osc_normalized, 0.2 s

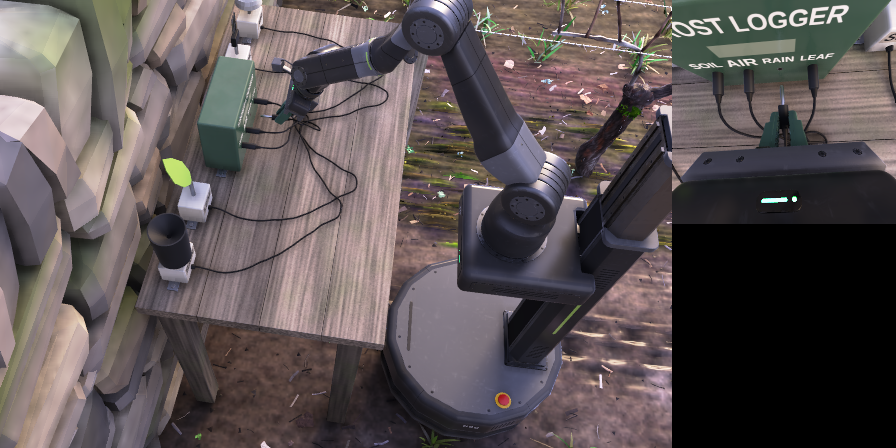R 639 -238 75, 49 1 -87, 0 -100 -1, 13. Base. Camera 444 813 1334, 2 -52 -86, -99 -12 5

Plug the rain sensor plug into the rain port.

[0.010, -0.002, -0.009, -0.010, 0.006, -0.024, 0.99, 0.000, 0.000, 0.000]
